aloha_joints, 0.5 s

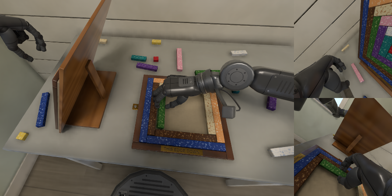R joints 94 48 -95 117 115 -32 -38, 398 -13 831, -3 35 -94, 4 94 34, 18, tips 15 30 124, 24 63 125, 6 64 125, -10 43 56, -22 41 51. L joints 65 81 -31 110 83 -79 16, 479 405 954, 1 0 -100, -98 17 -1, 34, tips 15 -22 125, 24 -72 126, 6 -72 126, -10 -40 66, -21 -38 59. Torso joints 174. Base. Head 6 47. Camera 157 10 1241, 54 7 -84, 10 -99 -2
[1.143, 1.406, -0.547, 1.915, 1.444, -1.375, 0.274, 0.36, 0.015, -0.022, 0.125, 0.024, -0.072, 0.126, 0.006, -0.072, 0.126, -0.010, -0.040, 0.066, -0.021, -0.038, 0.059, 1.641, 0.841, -1.666, 2.048, 2.011, -0.557, -0.661, 0.19, 0.015, 0.030, 0.124, 0.024, 0.063, 0.125, 0.006, 0.064, 0.125, -0.010, 0.043, 0.056, -0.022, 0.041, 0.051, 0.174, 0.000, 0.000, 0.000, 0.106, 0.821]

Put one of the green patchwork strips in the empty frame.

[1.143, 1.406, -0.547, 1.915, 1.444, -1.375, 0.274, 0.36, 0.015, -0.022, 0.125, 0.024, -0.072, 0.126, 0.006, -0.072, 0.126, -0.010, -0.040, 0.066, -0.021, -0.039, 0.059, 1.645, 0.847, -1.679, 2.070, 1.967, -0.533, -0.653, 0.04, 0.014, 0.030, 0.124, 0.024, 0.062, 0.125, 0.006, 0.063, 0.125, -0.010, 0.044, 0.055, -0.021, 0.041, 0.051, 0.174, 0.000, 0.000, 0.000, 0.107, 0.822]
